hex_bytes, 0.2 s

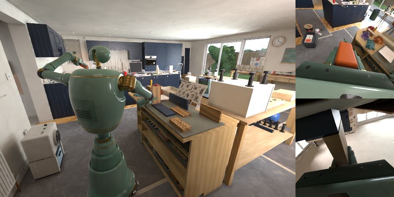R 97 473 1419, 89 -17 41, -42 0 91, 18. L -748 90 1487, 25 49 83, 96 0 -29, 42. Base. Camera 1431, 0 32 95, 100 1 0

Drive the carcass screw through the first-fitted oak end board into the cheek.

7F78028007FD81D7F7FFB800800800800800800B60800800800
